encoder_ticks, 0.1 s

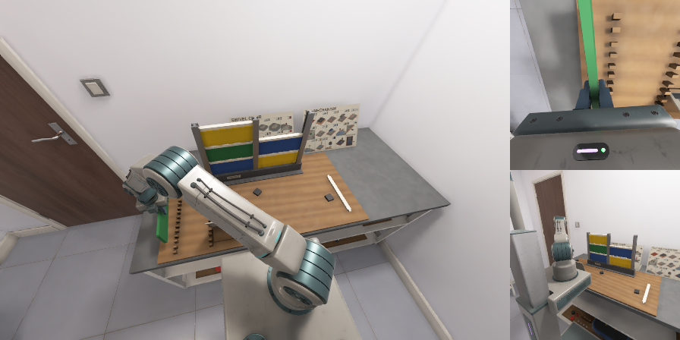R joints -50 60 2 74 -3 46 48, 451 490 118, 0 0 -100, 10 -100 0, 12. Torso joints 607. Base. Head -11 49. Camera 0 136 855, 64 -13 -76, -20 -98 0
1480,2728,2076,2889,2016,2576,2590,12,607,0,0,2048,1918,2608

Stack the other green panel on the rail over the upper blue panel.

1516,2674,2095,2935,2003,2588,2518,0,607,0,0,2048,1920,2608
